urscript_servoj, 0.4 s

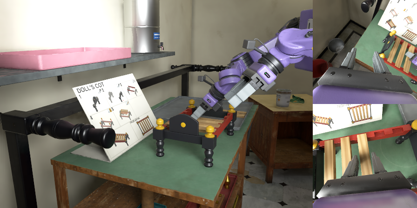R joints 57 15 101 84 -18 114 59, 580 -62 881, 54 -32 -78, -50 -86 1, 40. L joints 92 76 79 127 31 62 42, 542 259 1027, 70 -10 -71, -14 -99 0, 50. Torso joints 809. Base. Camera 793 993 1204, -5 -97 -25, -100 5 -1
servoj([0.9927, 0.2590, 1.7553, 1.4676, -0.3128, 1.9916, 1.0244]) # right
rq_move(147) # right
servoj([1.6079, 1.3291, 1.3743, 2.2241, 0.5340, 1.0848, 0.7333]) # left
rq_move(119) # left
set_torso([0.809])
set_base([0.000, 0.000, 0.0000])

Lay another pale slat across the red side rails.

servoj([1.0673, 0.3424, 1.7514, 1.6024, -0.2842, 2.0938, 0.9737]) # right
servoj([1.6084, 1.3286, 1.3743, 2.2257, 0.5323, 1.0869, 0.7342]) # left
set_base([0.000, 0.000, -0.0001])
